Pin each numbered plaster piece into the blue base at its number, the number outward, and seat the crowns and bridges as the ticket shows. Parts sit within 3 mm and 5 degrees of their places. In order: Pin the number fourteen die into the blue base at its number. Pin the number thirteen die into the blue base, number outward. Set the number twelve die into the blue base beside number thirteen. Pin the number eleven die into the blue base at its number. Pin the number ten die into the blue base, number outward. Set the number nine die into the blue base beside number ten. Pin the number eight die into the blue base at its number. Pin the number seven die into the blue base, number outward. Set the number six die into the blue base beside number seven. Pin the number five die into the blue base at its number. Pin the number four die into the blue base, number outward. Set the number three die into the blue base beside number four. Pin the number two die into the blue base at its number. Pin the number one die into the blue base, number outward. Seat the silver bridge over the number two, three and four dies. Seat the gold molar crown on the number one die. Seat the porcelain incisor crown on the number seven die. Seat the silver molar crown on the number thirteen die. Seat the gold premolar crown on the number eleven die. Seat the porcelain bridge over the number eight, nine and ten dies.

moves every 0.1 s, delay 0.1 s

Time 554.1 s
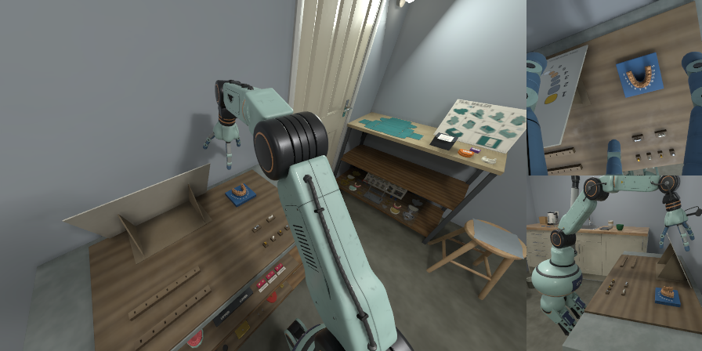C538 R460591409476594523596527490142t500418647i572541647m429541647e513537317

R462465481507497505500
R457470478506497505500
R455476478505498504500
R454482478503499503500
R454489478
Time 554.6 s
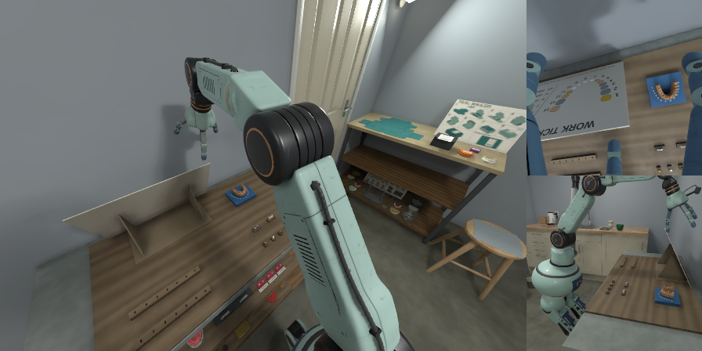C538 R439573399466588534593537499142t500418647i572541647m429541647e509532307

R458495480
R464499483
R474499488
R484500492
R492501496
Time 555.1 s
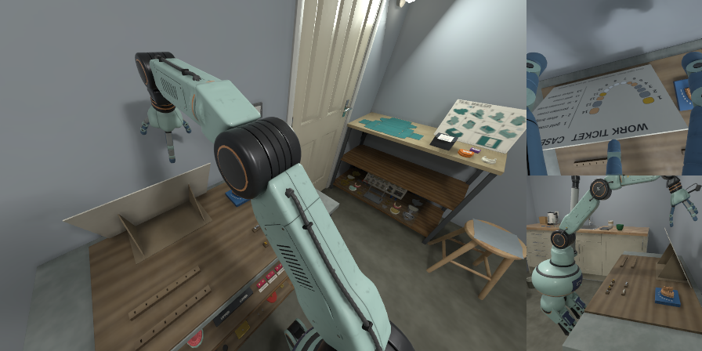C538 R418570389465587535593538499142t500418647i571541647m429541647e499537307

R497500499
R500500500501500500500
hold
hold
hold
